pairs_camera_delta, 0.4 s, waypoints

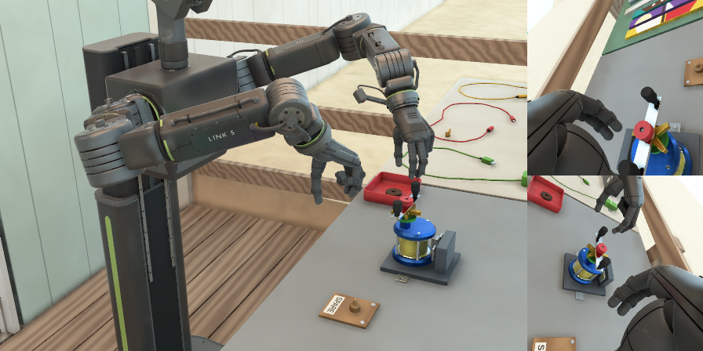R 121 31 1135, 3 92 40, 88 -22 43, 50, tips 12 8 105, 19 70 106, 5 70 106, -9 34 55, -18 33 50. L 284 -17 1320, 3 92 40, -30 -37 88, 49, tips 13 -8 105, 19 -70 105, 5 -70 106, -8 -33 53, -18 -33 48. Base. Camera 720, -3 -92 -40

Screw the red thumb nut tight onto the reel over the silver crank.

R: position x=+1 y=+0 z=+0 rotation rx=+0.1 ry=-0.4 rz=-0.3 grip=+1 thumb thumb_x=+0 thumb_y=+0 thumb_z=+0 index index_x=+0 index_y=+0 index_z=+0 middle middle_x=+0 middle_y=+0 middle_z=+0 little little_x=+0 little_y=+0 little_z=+0 | L: position x=+16 y=-64 z=+91 rotation rx=-0.4 ry=-8.9 rz=-3.5 grip=+1 thumb thumb_x=+0 thumb_y=+0 thumb_z=+0 index index_x=+0 index_y=+0 index_z=+0 middle middle_x=+0 middle_y=+0 middle_z=+0 ring ring_x=+0 ring_y=-1 ring_z=+2 little little_x=+0 little_y=+0 little_z=+1 | base forward=+0 left=+0 turn_left=+0.0
